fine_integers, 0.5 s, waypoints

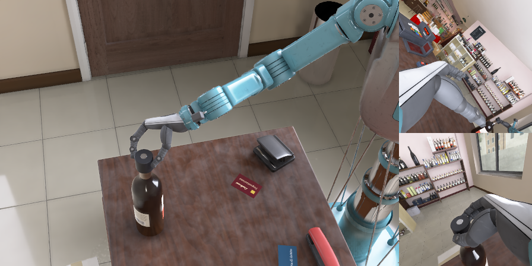R 518 -670 1234, 81 -13 -57, -15 -99 0, 40, tips 15 16 124, 21 71 126, 4 71 125. L 471 115 1360, 2 -100 6, -100 -1 6, 96, tips 15 12 123, 21 -106 124, 4 -106 125. Camera 1190 -305 2272, -60 -20 -78, -35 94 3
51826,-66969,123408,27096,-2057,14195,3982,1495,1606,12414,2119,7118,12586,429,7058,12521,47080,11518,135951,12015,-11152,12041,9600,1513,1192,12311,2122,-10561,12426,407,-10614,12531

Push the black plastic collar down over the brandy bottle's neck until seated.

51847,-66980,121878,27094,-2052,14199,2192,1803,5170,11431,1974,4702,11830,428,5835,12117,47085,11532,135949,12015,-11152,12042,9600,1511,1192,12311,2123,-10561,12426,407,-10614,12531
